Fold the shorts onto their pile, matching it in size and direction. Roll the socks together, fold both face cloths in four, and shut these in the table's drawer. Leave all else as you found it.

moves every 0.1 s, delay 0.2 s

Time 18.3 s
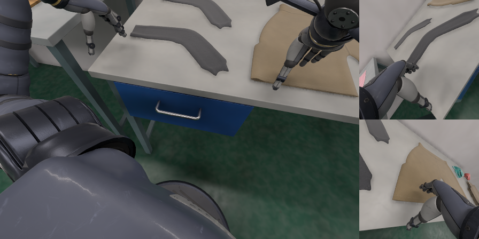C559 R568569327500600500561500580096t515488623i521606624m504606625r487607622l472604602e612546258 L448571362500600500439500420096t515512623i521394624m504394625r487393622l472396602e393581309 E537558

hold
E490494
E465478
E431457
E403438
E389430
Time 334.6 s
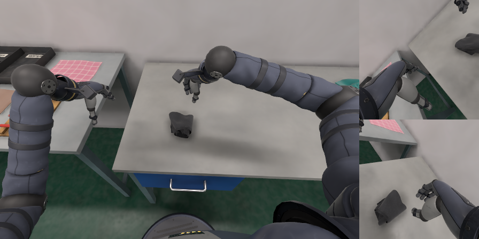C552 R513603359500600500462500593032t515523624i521570626m504571625r488570622l473572609e599571316 L435603342500600500477500403096t516512623i521396625m504394625r488393622l472396602e405610267 E488552

R501500500 L501500500 B500500474
Ll500500501 B500500469
R501500500 Ll500499500 B500500463
B500500458
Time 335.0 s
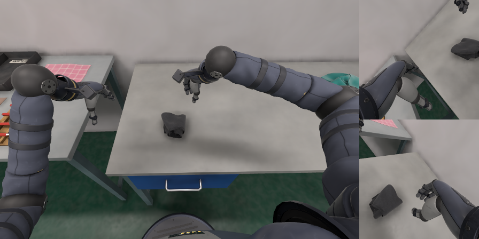C552 R513603359500600500462500593032t515523624i521570626m504571625r488570622l473572609e598571317 L435603342500600500477500403096t516512623i521396625m504394625r488393622l472397603e404610266 E488552

L501500500 B500500453
B500500448
R501500499 B500500443
L501499500 B500500440
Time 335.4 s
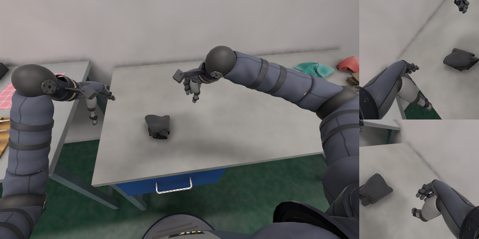C552 R513603359500600500462500593032t515523624i521570626m504571625r488570622l473572609e600571316 L435603342500600500477500403096t516512623i521396625m504394625r488393622l472396602e405610268 E488552

B500500436
B500500432
B500500429
B500500426
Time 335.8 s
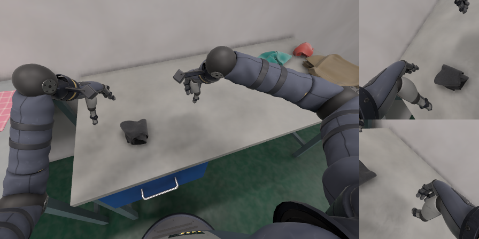C552 R514603359500600500463500593032t515523624i521570626m504571625r488570622l473572609e597571318 L435603343500600500477500403096t516512623i521396625m504394625r488393622l472396602e404610265 E488552

R500500500500501500500 B500500423
B500500421
B500500419
B500500418
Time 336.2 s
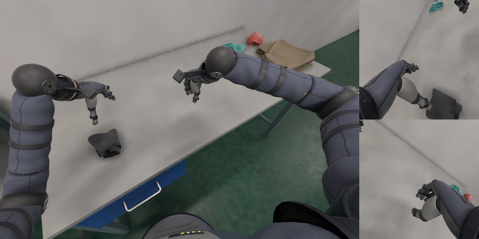C552 R513603359500600500463500593032t515523624i521570626m504571625r488570622l473572609e600571316 L435603343500600500477500403096t516512623i521396625m504394625r488393622l472396602e405610268 E488552

R501499499 B500500417
B500500416
B500500416
R500500500 L501500500 B500500417
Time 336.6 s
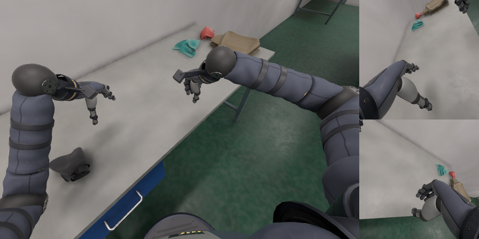C552 R514603359500600500463500593032t515523624i521570626m504571625r488570622l473572609e597571319 L435603343500600500477500403096t516512623i521396625m504394625r488393622l472396602e404610265 E488552

B500500417
B499500418
B499500420
B500500422
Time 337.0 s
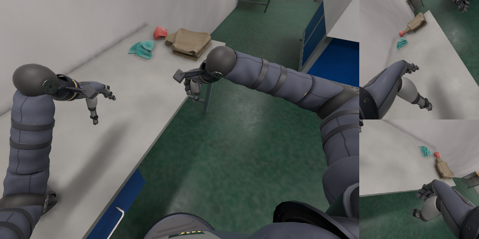C552 R514603359500600500463500593032t515523624i521570626m504571625r488570622l473572609e597571319 L435603343500600500477500403096t516512623i521396625m504394625r488393622l472396602e404610265 E488552

B501500423
L499500500 B500500426
B500500430
B500500434
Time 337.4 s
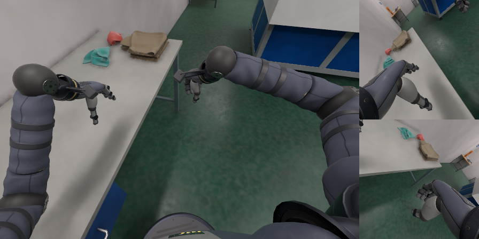C552 R514603359500600500463500593032t515523624i521570626m504571625r488570622l473572609e597571318 L435603343500600500477500403096t516512623i521396625m504394625r488393622l472396602e404610265 E488552

B500500437
B500500441
R499500500 B500500445
L499500499 B500500450
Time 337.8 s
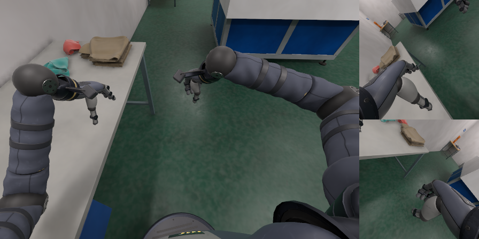C552 R514603359500600500463500593032t515523624i521570626m504571625r488570622l473572609e597571318 L435603343500600500477500403096t516512623i521396625m504394625r488393622l472396602e404610266 E488552

B500500455
B500500460
B500500465
R499500500 B500500471
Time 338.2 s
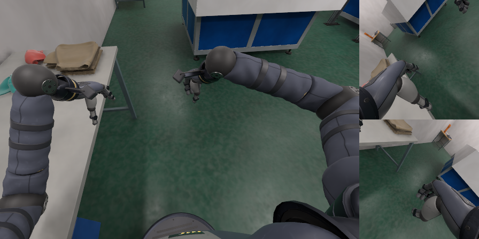C552 R513603359500600500463500593032t515523624i521570626m504571625r488570622l473572609e598571317 L435603342500600500477500403096t516512623i521396625m504394625r488393622l472396602e404610266 E488552

B500500477
B500500482
R499499499500499500500 L498500499 B500500488
B500500494
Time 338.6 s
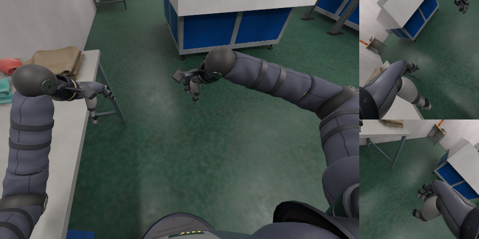C552 R513603359500600500463500593032t515523624i521570626m504571625r488570622l473572609e599571317 L435603342500600500477500403096t516512623i521396625m504394625r488393622l472396602e404610267 E488552

R499500500 B501500498
L500500500 B505500500
B511500501
B518500501
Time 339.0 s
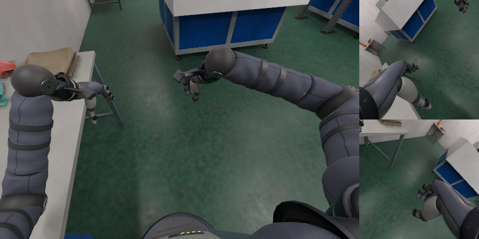C552 R513603359500600500462500593032t515523624i521570626m504571625r488570622l473572609e599571316 L435603342500600500477500403096t516512623i521396625m504394625r488393622l472396602e405610268 E488552

B524500500
B529500500
B534500501
B539500501
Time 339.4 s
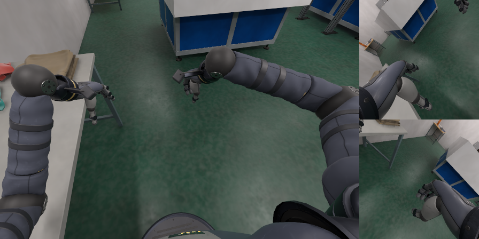C552 R513603359500600500462500593032t515523624i521570626m504571625r488570622l473572609e600571315 L435603342500600500477500403096t516512623i521396625m504394625r488393622l472396602e405610266 E488552

B545500500
B549500500
B553500500
B557500500
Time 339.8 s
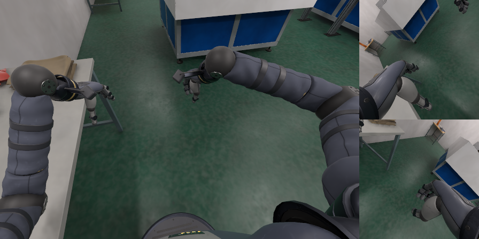C552 R513603359500600500462500593032t515523624i521570626m504571625r488570622l473572609e600571314 L435603343500600501477501403096t516512623i521396625m504394625r488393622l472396602e405610265 E488552

B561500500
B564500500
B566500500
B568500500
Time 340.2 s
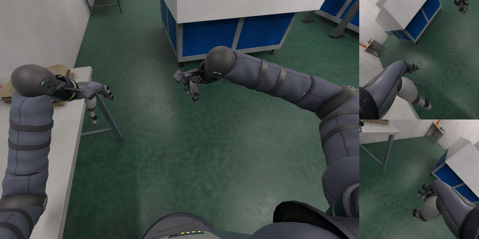C552 R513603359500600500462500593032t515523624i521570626m504571625r488570622l473572609e600571313 L435603342500600500477501403096t516512623i521396625m504394625r488393622l472396602e405610264 E488552

B570500500
B572500500
B572500500
B572500500
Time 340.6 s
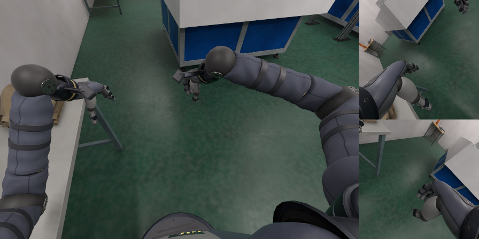C552 R513603359500600500462500593032t515523624i521570626m504571625r488570622l473572609e599571316 L435603342500600500477500403096t516512623i521396625m504394625r488393622l472396602e405610268 E488552

B571500500
B571500500
B569500500
B567500500
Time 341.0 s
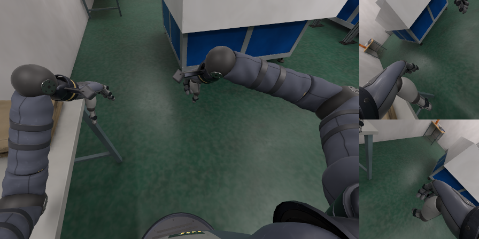C552 R513603359500600500462500593032t515523624i521570626m504571625r488570622l473572609e600571312 L435603342500600500477500403096t516512623i521396625m504394625r488393622l472396602e406610264 E488552

B565500500
B563500500
B559500500
B555500500
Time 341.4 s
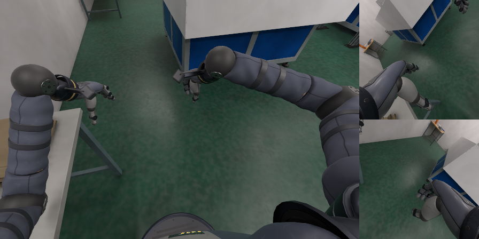C552 R513603359500600500462500593032t515523624i521570626m504571625r488570622l473572609e600571313 L435603342500600500477500403096t516512623i521396625m504394625r488393622l472396602e406610264 E488552

B552500500
B547500500
B542500500
B537500500
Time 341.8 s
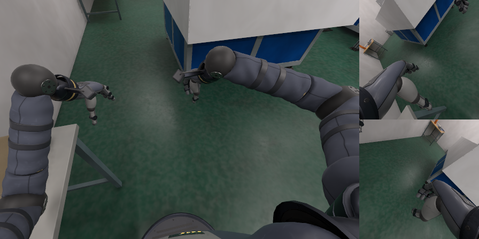C552 R513603359500600500462500593032t515523624i521570626m504571625r488570622l473572609e600571313 L435603342500600500477500403096t516512623i521396625m504394625r488393622l472396602e405610265 E488552

B532500500
B526500500
B521500500
B515500500
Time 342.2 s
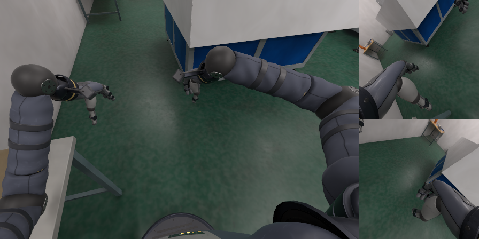C552 R513603359500600500462500593032t515523624i521570626m504571625r488570622l473572609e600571314 L435603342500600500477500403096t516512623i521396625m504394625r488393622l472396602e405610266 E488552

B509499500
hold
B501500504
B502500511
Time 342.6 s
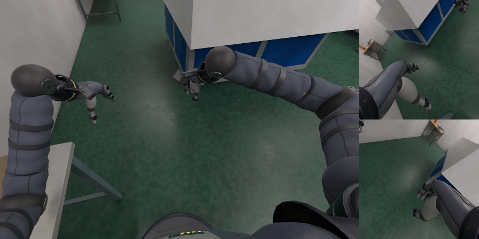C552 R513603359500600500462500593032t515523624i521570626m504571625r488570622l473572609e599571315 L435603342500600500477500403096t516512623i521396625m504394625r488393622l472396602e405610267 E488552

B505500518
B507500525
B508500533
R499500500 L499500499 B510500539
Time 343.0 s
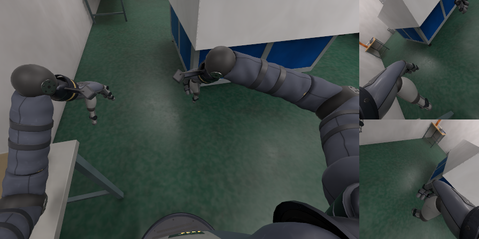C552 R513603359500600500462500593032t515523624i521570626m504571625r488570622l473572609e600571315 L435603342500600500477500403096t516512623i521396625m504394625r488393622l472396602e405610268 E488552

B512500545
B513500551
R499500501 B514500557
L499500500 B516501562
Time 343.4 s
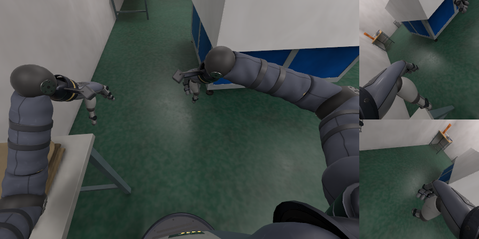C552 R513603359500600500462500593032t515523624i521570626m504571625r488570622l473572609e601571314 L435603342500600500477500403096t516512623i521396625m504394625r488393622l472396602e406610269 E488552

L499500499500499500500 B517501567
B518501570
R499500500 L499500500 B519501574
B520501578
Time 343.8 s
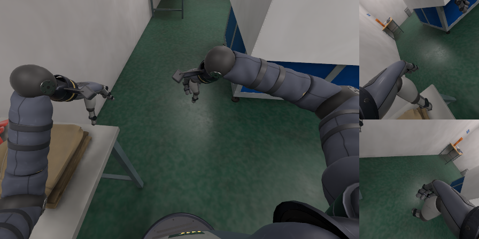C552 R513603359500600500462500593032t515523624i521570626m504571625r488570622l473572609e599571316 L434603342500600500478500402096t516512623i521396625m504394625r488393622l472396602e404610267 E488552

B521501581
B521501583
B521502584
R499499499 B522502585
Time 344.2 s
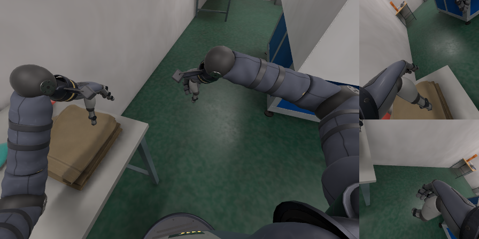C552 R512603359500600500462500593032t515523624i521570626m504571625r488570622l473572609e602571312 L434603342500600500478500402096t516512623i521396625m504394625r488393622l472396602e406610269 E488552

B522502583
B521502582
B521502581
B521502579
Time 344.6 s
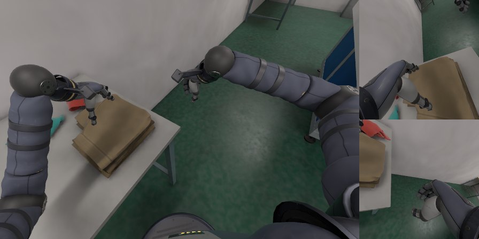C552 R512603359500600500462500593032t515523624i521570626m504571625r488570622l473572609e599571316 L434603342500600500478500402096t516512623i521396625m504394625r488393622l472396602e405610267 E488552

R500500499 B520502576
B519502572
B518501568
B516501563
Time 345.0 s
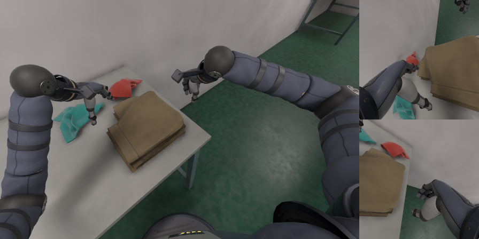C552 R512603359500600500462500593032t515523624i521570626m504571625r488570622l473572609e599571316 L434603342500600500478500402096t516512623i521396625m504394625r488393622l472396602e405610267 E488552

B515501559
R501499499 B514501554
L501500500 B513501549
B511501542
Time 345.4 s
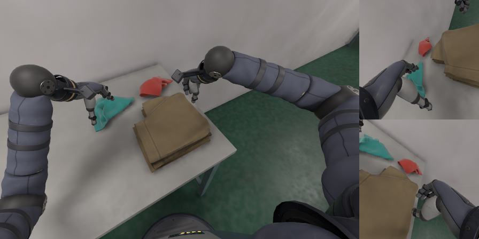C552 R512603359500600500462500593032t515523624i521570626m504571625r488570622l473572609e599571316 L434603342500600500478500402096t516512623i521396625m504394625r488393622l472396602e405610267 E488552

B509501535
B508501529
R501500499 B506501523
R501500500 B504501515
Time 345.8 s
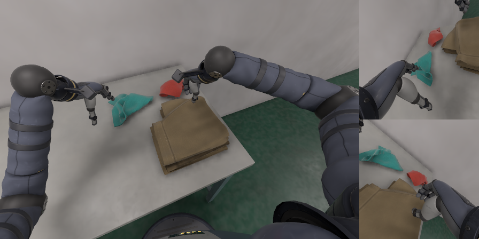C552 R513603359500600500462500593032t515523624i521570626m504571625r488570622l473572609e599571316 L435603342500600500478500402096t516512623i521396625m504394625r488393622l472396602e405610267 E488552

R502500500 L502499500 B502501508
L502499500
hold
L500500500500501500500
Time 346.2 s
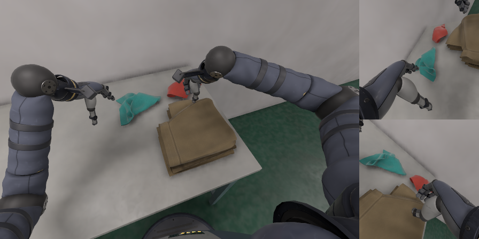C552 R513603359500600500462500593032t515523624i521570626m504571625r488570622l473572609e600571316 L435603342500600500478500402096t516512623i521396625m504394625r488393622l472396602e405610267 E488552

L499500500
hold
hold
hold
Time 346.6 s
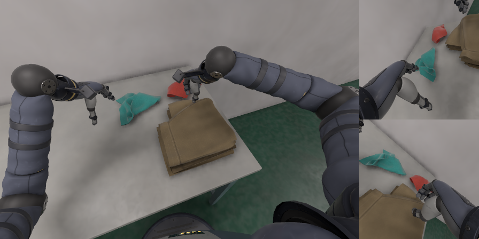C552 R513603359500600500462500593032t515523624i521570626m504571625r488570622l473572609e599571316 L435603342500600500477500403096t516512623i521396625m504394625r488393622l472396602e405610268 E488552

B500500500 E505496
E521482
E541466
E549459
E538468
hold
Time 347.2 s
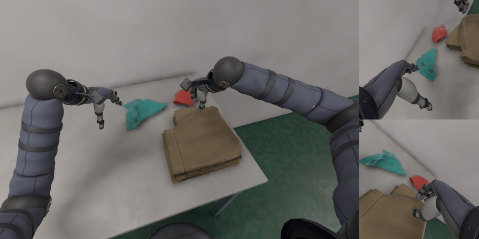C549 R523604357500600500470500595032t515523624i521570626m504571625r488570622l473572609e605572308 L443604346500600500470500405096t516512623i521396625m504394625r488393622l472396602e408611274 E492548

hold
hold
hold
hold
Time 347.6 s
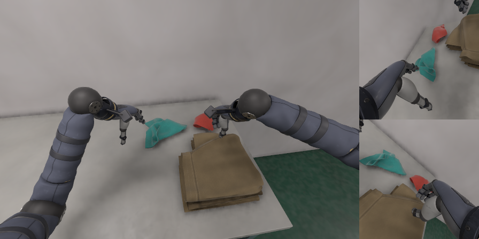C543 R538606352500600500482500598032t515523624i521570626m504571625r488570622l473572609e614574293 L458606352500600500458500409096t516512623i521396625m504394625r488393622l472396602e414613285 E500542

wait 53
L500501508500501500500t499496501i500501500m500502500r500502500l500501501
L500502519500502500500t499486501i500510500m500511500r500510500l501507504
L501504529501503500500t500485501i501511500m500513500r500512500l501508504
L501507536501504501500t500488500i501509499m500512500r500512500l500509504
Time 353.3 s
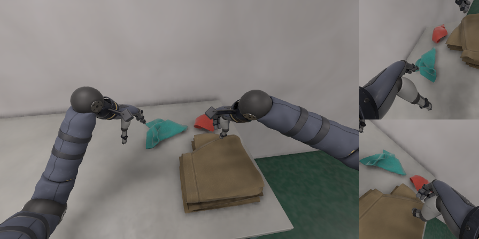C542 R539606352500600500482500598032t515523624i521570626m504571625r488570622l473572609e615574292 L459607353500600500457500410096t515511623i520397625m504394625r488394622l472396602e414613286 E500542

L501509538501505501500t500489500i500510500m500512501r500512500l500509504
L502511538502505501500t500487500i500512500m500512500r500512500l500508503
L503514537502505501500t500487500i500512500m500512500r500512500l500514502
L503517536502505500500t500489500i500511500m500512500r500512500l500513500
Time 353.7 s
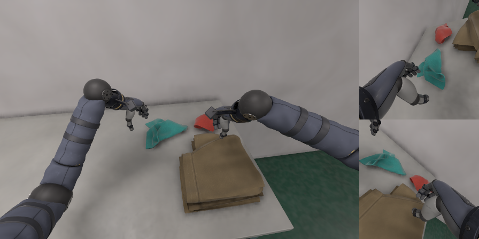C542 R539606352500600500482500598032t515523624i521570626m504571625r488570622l473572609e615574292 L459610370499600501451500413064t515492625i521413626m504412626r488412622l472408608e417609292 E500542

L503519535502505500500t500492500i500510500m500512500r500512500l500510499
L504521534502505501500t500498500i500502500m500501500r500506500l500505499
L505523532502505501500i500503500m500503500l500503500
L505525530502504500500t500499500i500502500r500501500l500503500
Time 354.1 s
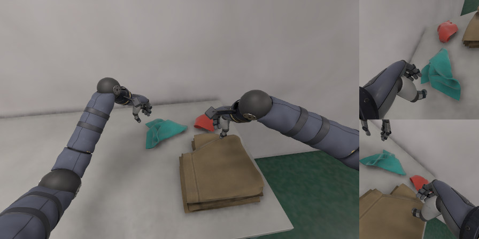C542 R539606352500600500482500598032t515523624i521570626m504571625r488570622l473572609e615574292 L461618386499600502444501417036t515479625i521427626m504427626r488427622l472424609e422604298 E500542

L505528527502503501500t500493498i500506499m500505499
L505530523502503501500t500498500i500502500m500501500
L505525517502503500500t500493499i500504499m500502499r500501500
L503517511t500502500i500498500m500500501
